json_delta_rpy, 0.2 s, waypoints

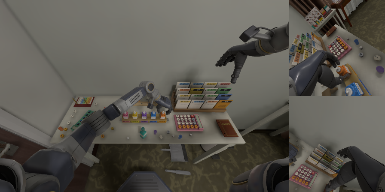R 484 -343 434, 0 0 -100, 100 0 0, 96, tips 15 -12 123, 21 106 124, 4 106 125, -13 107 122, -28 104 102. L 504 -128 96, 0 -1 -100, 12 99 -1, 35, tips 14 -22 124, 24 -73 125, 6 -71 125, -10 -41 62, -22 -40 56. Base. Head 0 48. Camera 113 -2 694, 67 0 -74, 0 -100 0

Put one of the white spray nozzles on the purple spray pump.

{"right": {"position": {"x": 0.5, "y": 0.0, "z": -0.2}, "rotation": {"roll": -0.1, "pitch": -0.1, "yaw": 0.0}}, "left": {"position": {"x": -5.0, "y": 0.1, "z": 2.4}, "rotation": {"roll": 0.1, "pitch": 0.2, "yaw": 32.6}, "grip": 0.37, "thumb": {"thumb_x": 0.0, "thumb_y": 0.2, "thumb_z": 0.0}, "index": {"index_x": -0.8, "index_y": 0.9, "index_z": 0.2}, "middle": {"middle_x": 0.0, "middle_y": 0.2, "middle_z": 0.2}, "ring": {"ring_x": 0.0, "ring_y": 0.1, "ring_z": 3.6}, "little": {"little_x": 0.7, "little_y": -0.1, "little_z": 2.6}}, "base": {"forward": -0.1, "left": 0.2, "turn_left": 0.0}, "head": {"pan": -0.1, "tilt": 0.0}}
